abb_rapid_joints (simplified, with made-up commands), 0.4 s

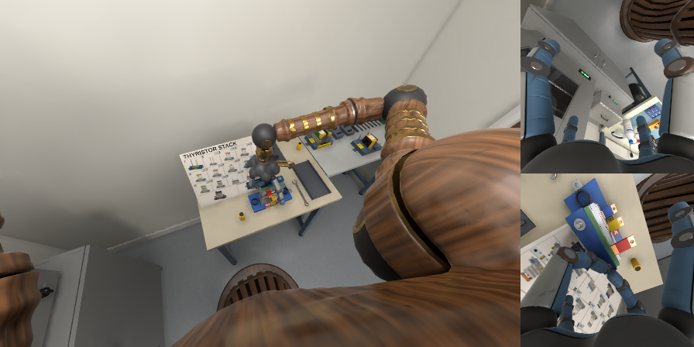R joints 55 86 -109 131 75 -79 -29, 484 -198 179, -2 0 -100, -28 96 1, 7, tips 0 -13 162, 126 0 171, 0 13 162, -126 0 171. L joints 7 110 60 143 -125 -90 -66, 128 526 514, 0 0 -100, 0 -100 0, 195, tips 0 110 179, 110 0 179, 0 -110 179, -110 0 179. Torso joints 482. Base. Head -22 55. Camera 103 -27 856, 53 -22 -82, -38 -93 0
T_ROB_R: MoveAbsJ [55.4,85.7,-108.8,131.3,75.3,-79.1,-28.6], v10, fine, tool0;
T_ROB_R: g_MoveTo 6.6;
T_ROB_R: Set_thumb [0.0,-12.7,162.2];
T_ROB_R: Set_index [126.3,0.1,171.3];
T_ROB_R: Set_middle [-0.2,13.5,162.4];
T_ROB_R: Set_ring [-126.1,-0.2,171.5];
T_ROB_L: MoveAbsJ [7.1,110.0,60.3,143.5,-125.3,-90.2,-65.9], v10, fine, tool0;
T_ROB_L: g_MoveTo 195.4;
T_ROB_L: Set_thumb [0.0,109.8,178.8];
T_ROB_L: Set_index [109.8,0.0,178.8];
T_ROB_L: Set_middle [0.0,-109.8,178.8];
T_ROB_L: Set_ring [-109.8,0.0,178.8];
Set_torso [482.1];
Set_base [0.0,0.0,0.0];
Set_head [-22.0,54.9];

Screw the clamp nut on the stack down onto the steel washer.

T_ROB_R: MoveAbsJ [57.5,80.6,-106.2,131.4,73.3,-84.0,14.6], v60, fine, tool0;
T_ROB_R: g_MoveTo 0.0;
T_ROB_R: Set_thumb [0.0,-4.6,156.4];
T_ROB_R: Set_index [121.3,0.1,174.4];
T_ROB_R: Set_middle [-0.3,0.5,152.6];
T_ROB_R: Set_ring [-120.9,-0.2,174.2];
T_ROB_L: MoveAbsJ [7.0,110.0,60.1,143.4,-125.4,-90.3,-65.9], v10, fine, tool0;
Set_base [0.0,0.1,0.0];
